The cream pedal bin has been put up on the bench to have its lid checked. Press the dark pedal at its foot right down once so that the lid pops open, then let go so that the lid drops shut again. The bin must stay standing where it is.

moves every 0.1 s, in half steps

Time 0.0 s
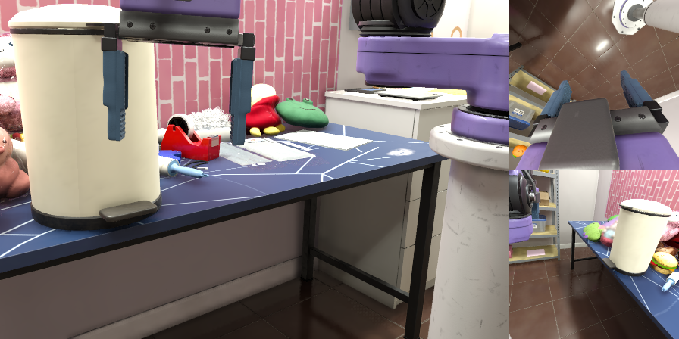C516 R482524351496599491599505512094e525419380

R500500500500500500460
R496504512503496502460
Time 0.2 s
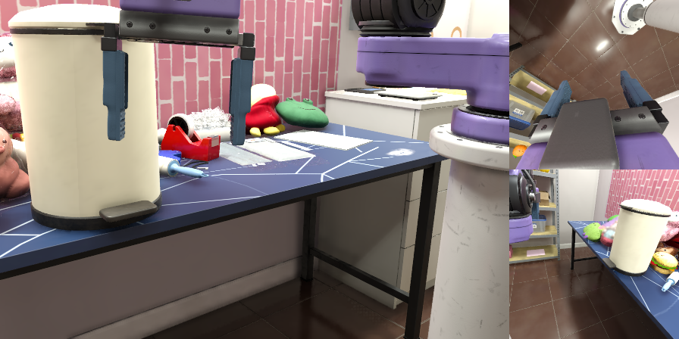C516 R482524352496599491599505512092e525419380

R488512531508490503460
R479520555512486504460
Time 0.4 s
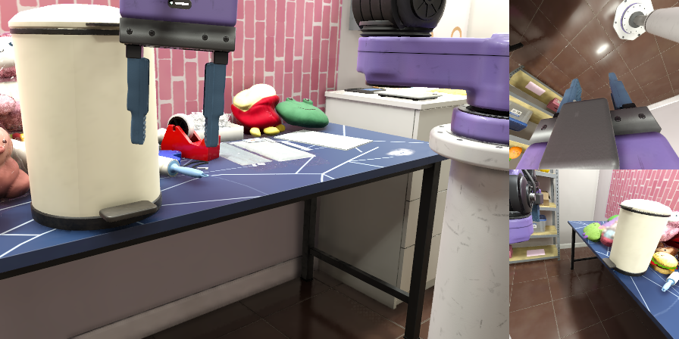C516 R480526356495600494598506517054e524419380

R472526577517482508460
R468528589518480509460
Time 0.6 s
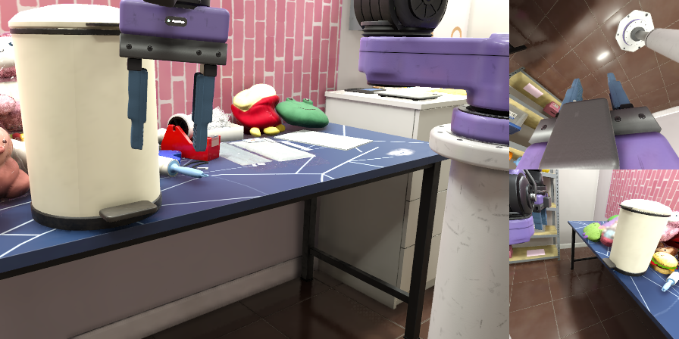C516 R477529366492600500597508525033e522420381

R465526592518478509460
R466522595518478509482
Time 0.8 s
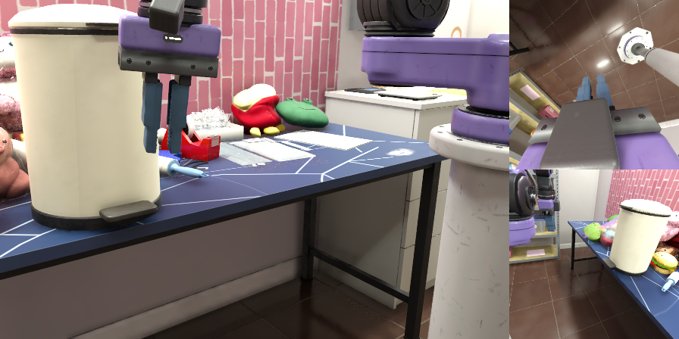C516 R473532376488599506594509533014e519421383

R464520597518480509500
R463520595517480511500
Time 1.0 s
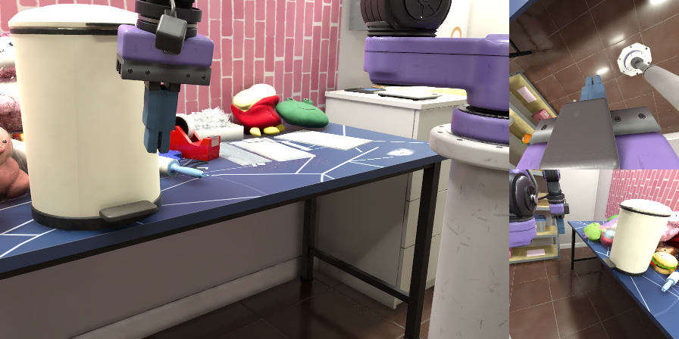C516 R469534386484598511591510541000e516422386

R463520595517478511500
R464520594520478510500
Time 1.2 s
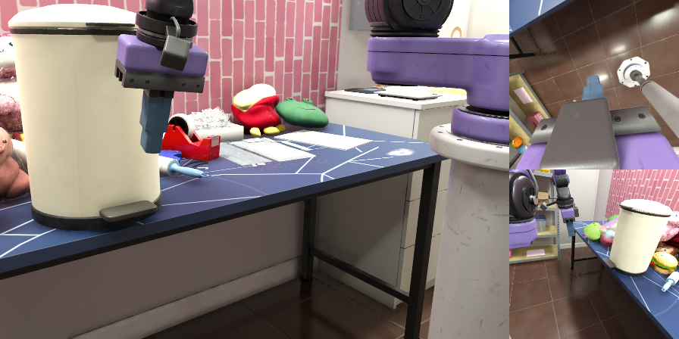C516 R465536397479597516586510550000e513424390

R464520594520480510500
R462522593517482508500
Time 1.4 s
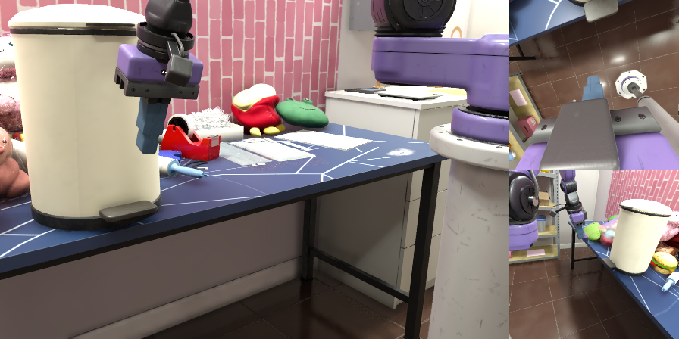C516 R461539407475594521582509557000e510426394

R464526591511486506500
R465528590506492505500
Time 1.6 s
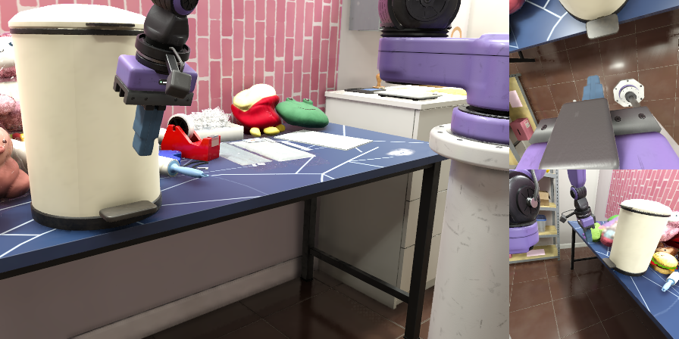C516 R457542417472593523579509561000e507429399

R466532588
R466538585
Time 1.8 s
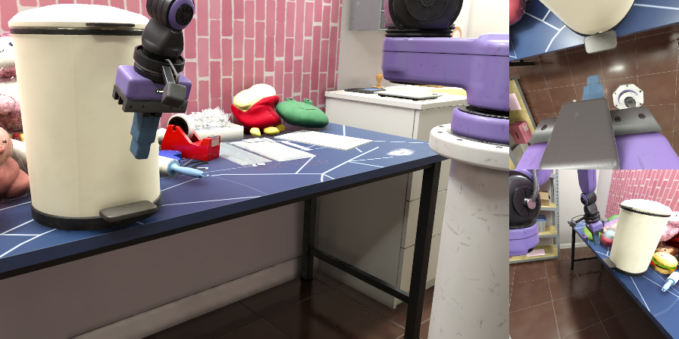C516 R454546427471593523579509561000e503433406

R467546581
R471554572
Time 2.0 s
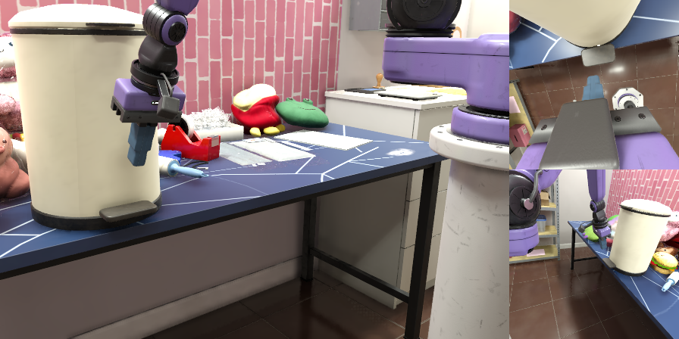C516 R450552436471593523579509561000e499438412

R473560560
R479556542
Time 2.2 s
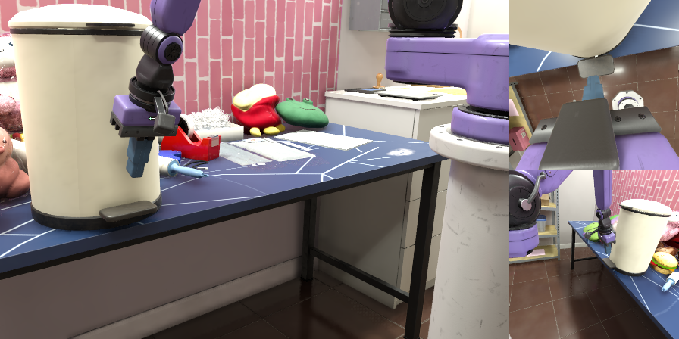C516 R448559442472593523579509561000e495445417

R487544523
R493526509
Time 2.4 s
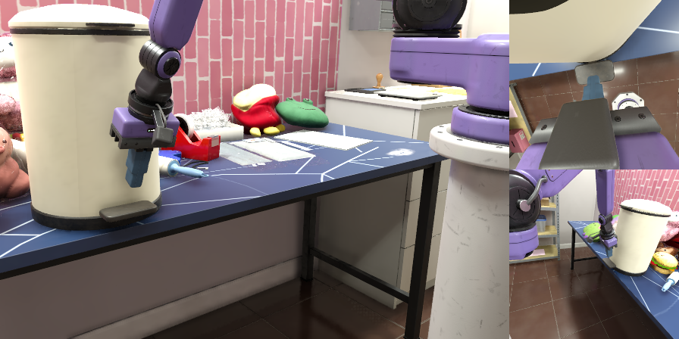C516 R447563444471593523579509561000e493450420

hold
R498500499
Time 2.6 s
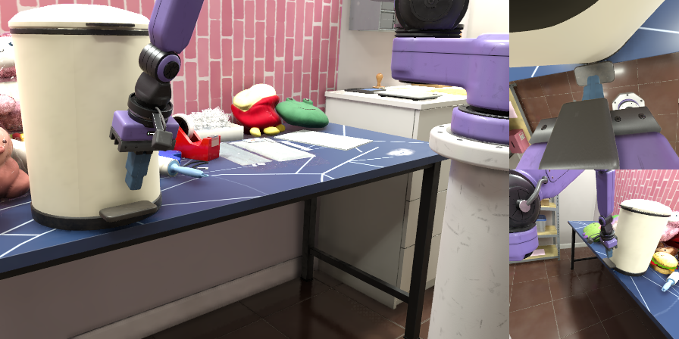C516 R446564444471593523579509561000e493451420

hold
hold
R496508502
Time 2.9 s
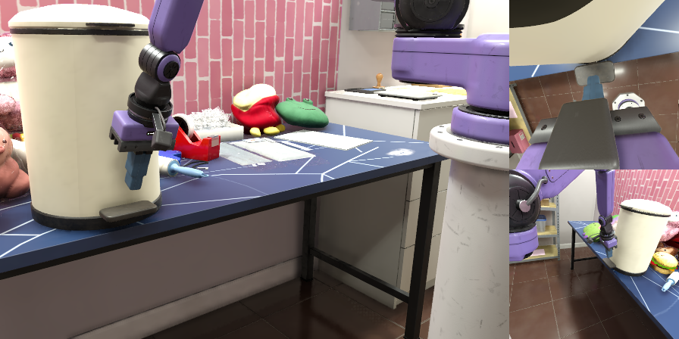C516 R446564444471593523579509561000e493451420

R489522504
R486532504
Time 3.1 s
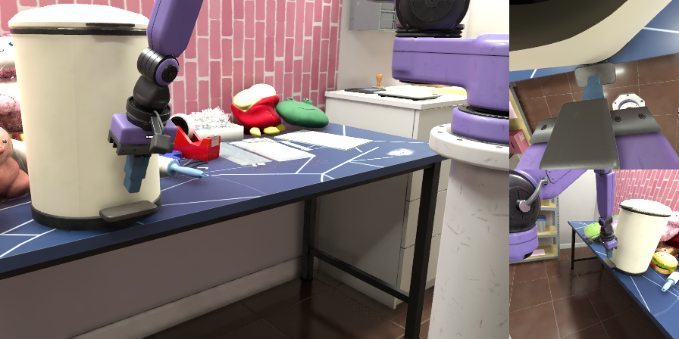C516 R445566444471593523579509561000e492454420

R486534504
R490532503
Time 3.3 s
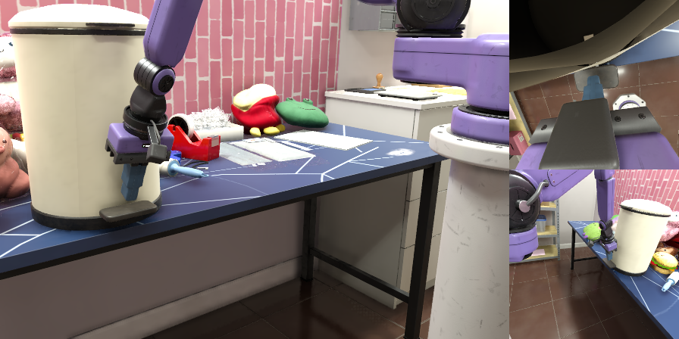C516 R444570445471593523579509561000e490457421

R496530499e489526501
R501528498e492524501
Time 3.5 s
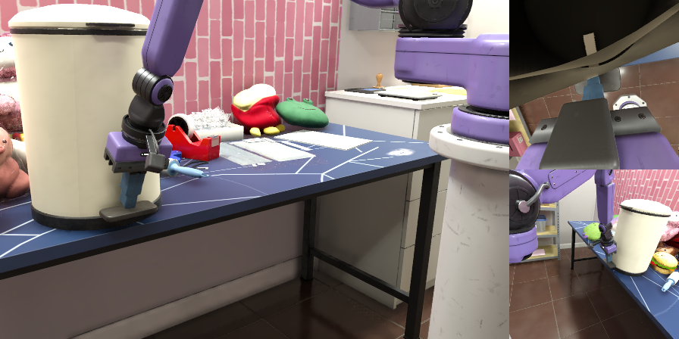C516 R443573445471593523579509561000e489460421

R502528497e494524501
R502538497
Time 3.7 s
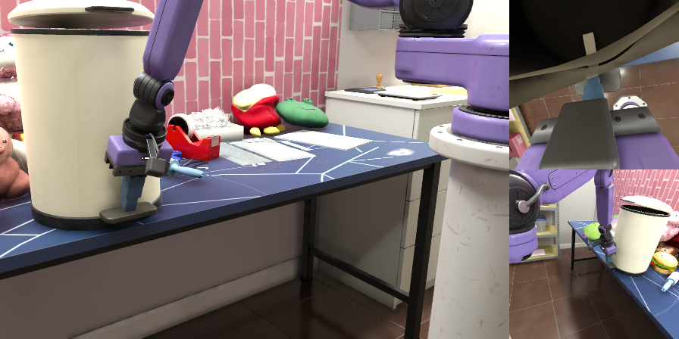C516 R443574445471593524579509561000e489461421

R502542497
R502542497
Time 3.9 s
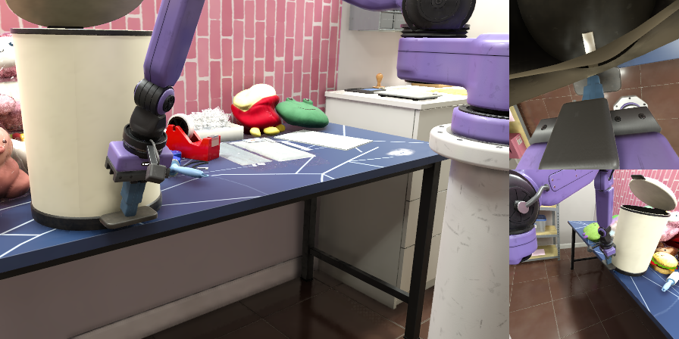C516 R443577445471593524579509561000e489464422

R504540495
R504534495
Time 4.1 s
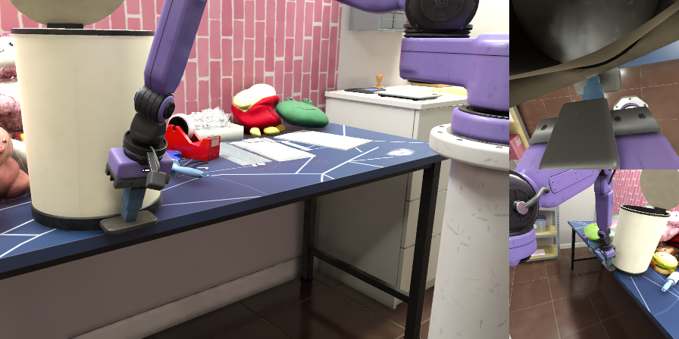C516 R443580445471592524579509561000e489467422

R504526495
R505520494
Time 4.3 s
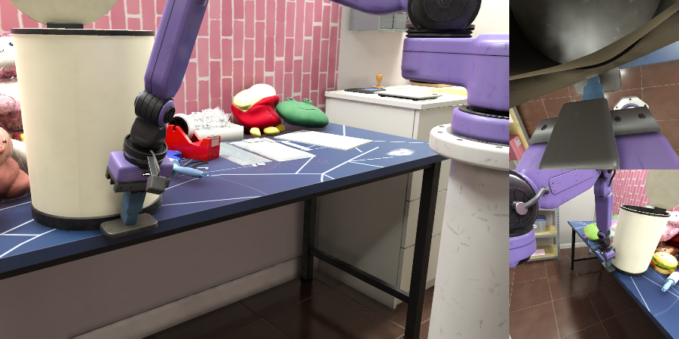C516 R443581445470592524579509561000e489468422

Re488512499
hold
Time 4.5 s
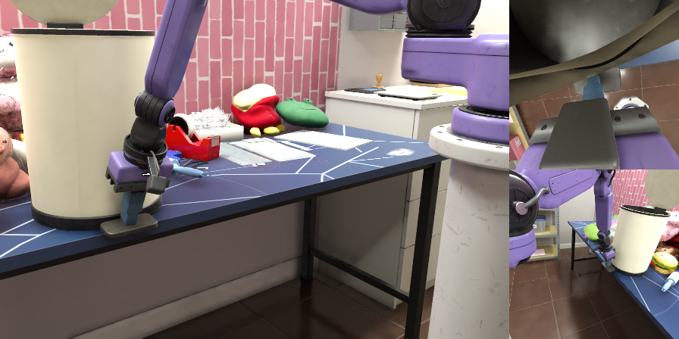C516 R443581445470592524579509561000e489467422

hold
R505518494
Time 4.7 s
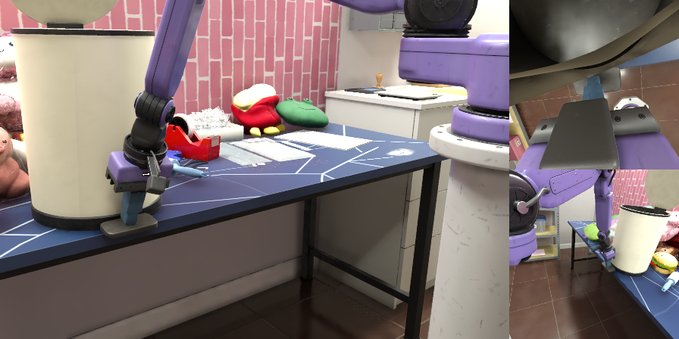C516 R443581445470592524579509561000e488467422

R504512495
R504500495
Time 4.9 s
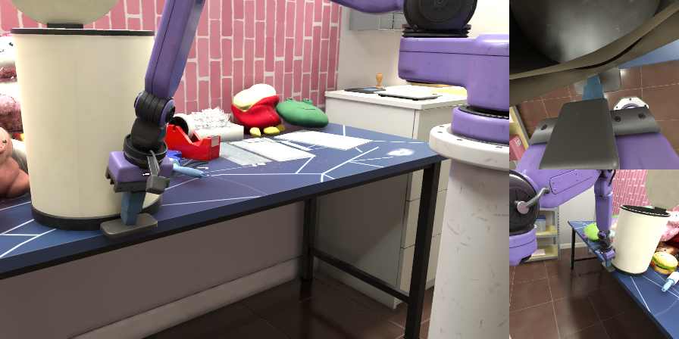C516 R443580445470592524579509561000e488467422

R504480495498500496500
R504458495
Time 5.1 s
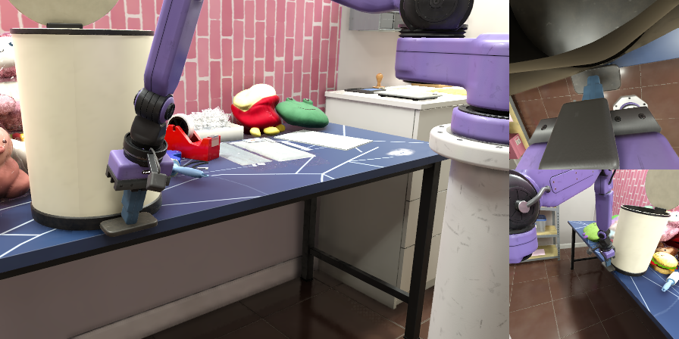C516 R444579444472593523579508561000e487465422

R505442494498500499500
R512438491498500499540
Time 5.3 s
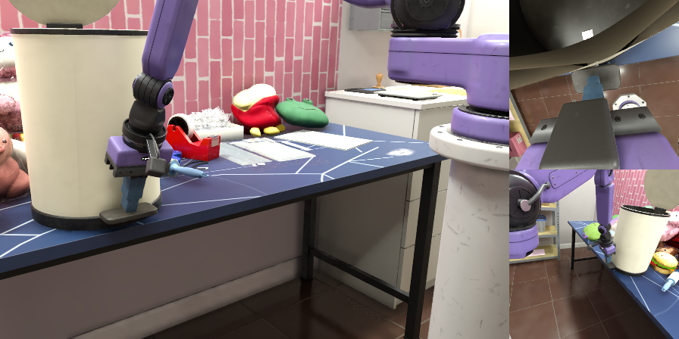C516 R444572444472593523579509561000e488458421

R520440485498500499540
R526444480498500499540
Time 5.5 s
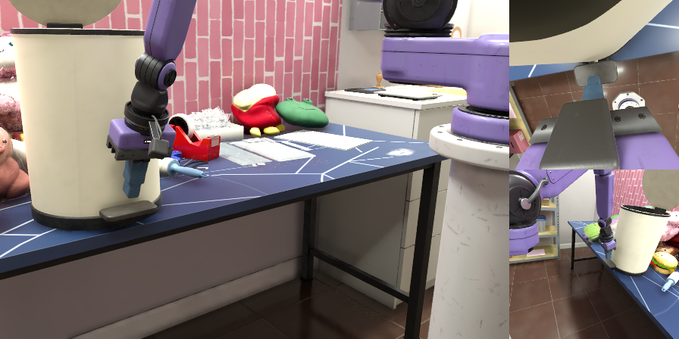C516 R446565442472593522579509561000e489451419

R530448475500500497540
R534450470500500497540
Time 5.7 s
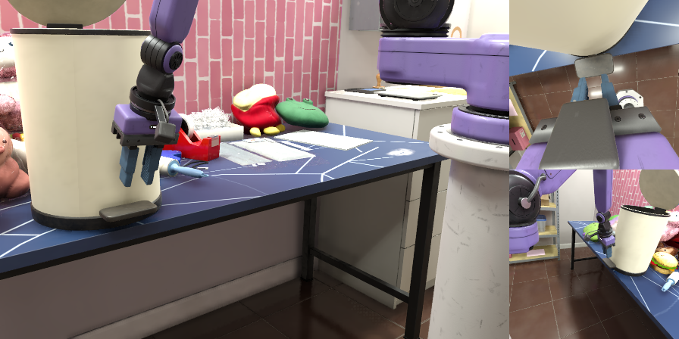C516 R450559440473594522579508561040e492445416

R536454470498500499540
R538456471498500499540
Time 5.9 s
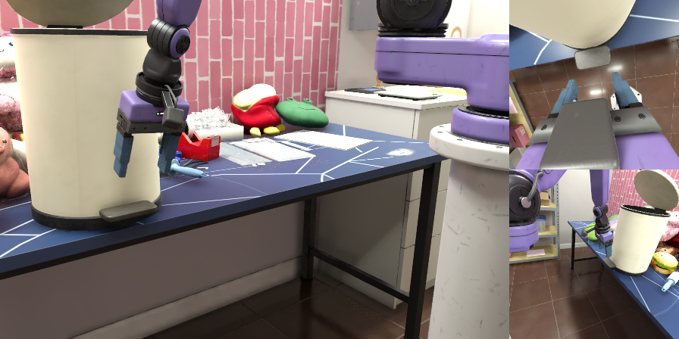C516 R454554436473594522579508561080e496440414

R536458470497500498514
R534462470
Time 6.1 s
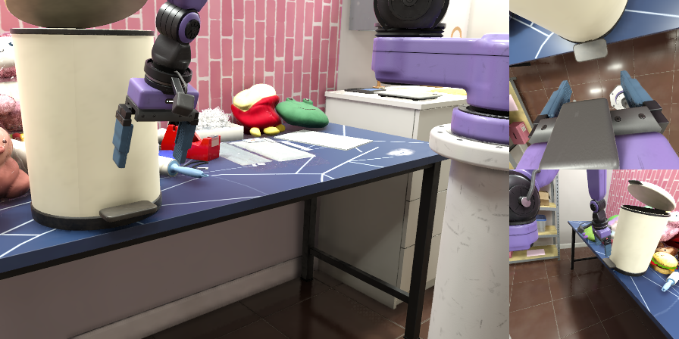C516 R458549433474594521579508561094e499434411

R526472477500500497500
R518484486
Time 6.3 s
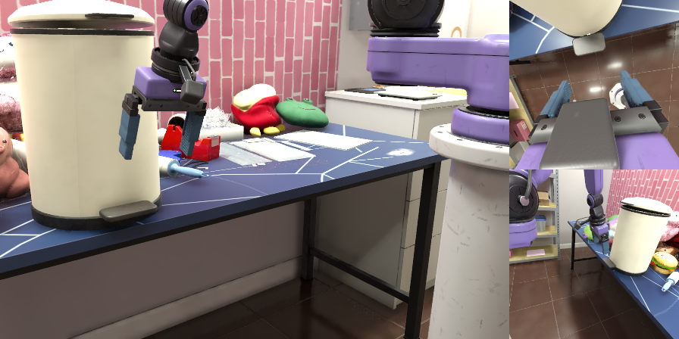C516 R461546430475595521579508561094e502431408

R509492492
hold
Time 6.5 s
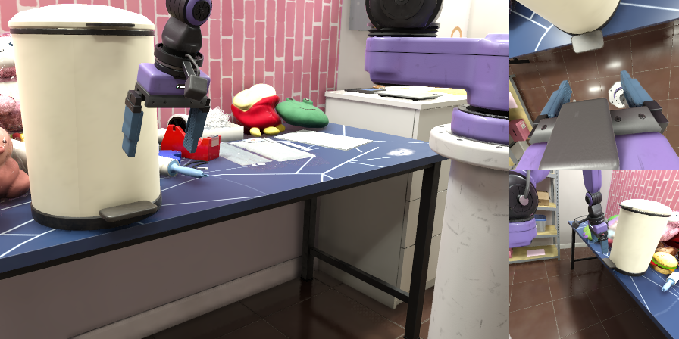C516 R462545429475595521579507561094e503430407

hold
hold
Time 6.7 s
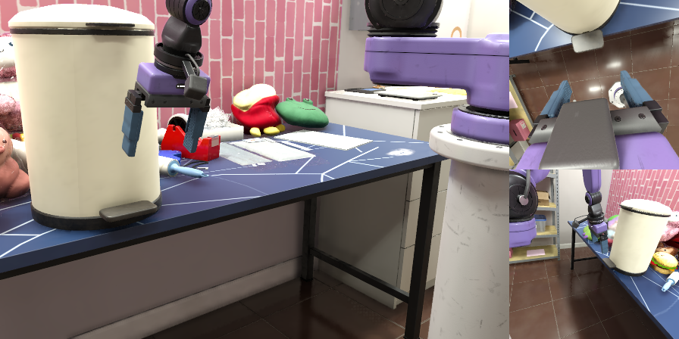C516 R462545429475595521579507561094e503430406

hold
hold
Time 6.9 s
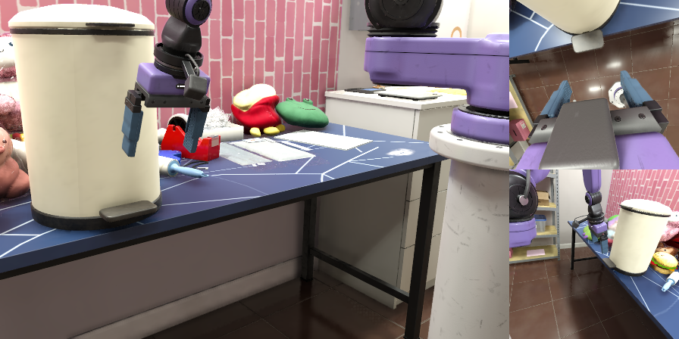C516 R462545429475595521579507561094e503430406

hold
hold
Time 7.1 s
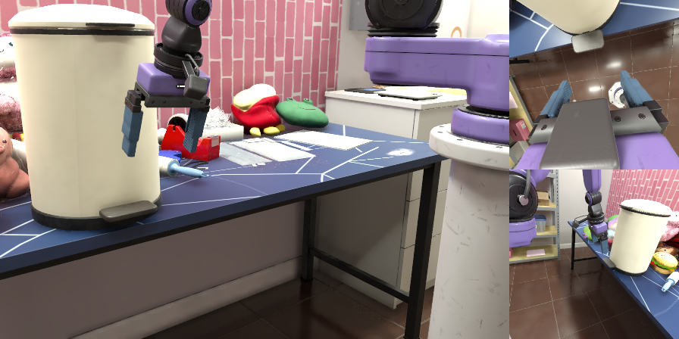C516 R462545429475595521579507561094e503430406

hold
hold
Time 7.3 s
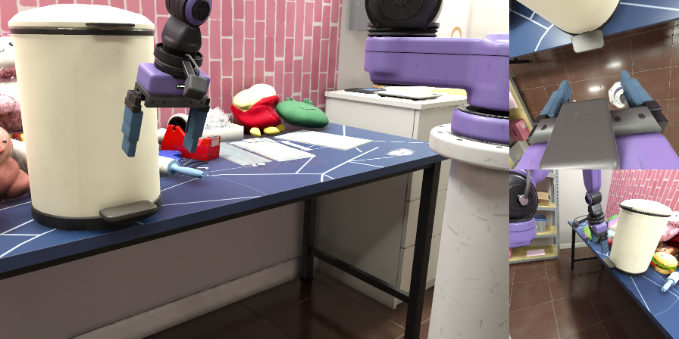C516 R462545429475595521579507561094e503430406

done
